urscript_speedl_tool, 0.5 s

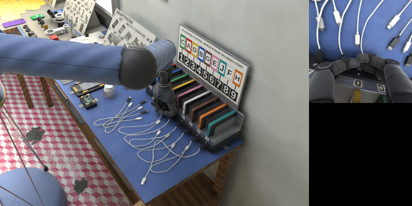R 62 981 1045, 4 100 2, -72 1 69, 0, tips 0 -13 159, 15 -1 156, -15 17 163. Base. Camera 1001, 1 66 75, 100 -1 0

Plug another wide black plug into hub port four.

speedl(in_tool([0.000, 0.000, 0.000, 0.00, 0.00, 0.00]), a=5)
rq_move(255)
set_thumb([0.000, 0.000, 0.000])
set_index([0.000, 0.000, 0.000])
set_middle([0.000, 0.000, 0.000])
set_base([0.000, 0.000, 0.000])
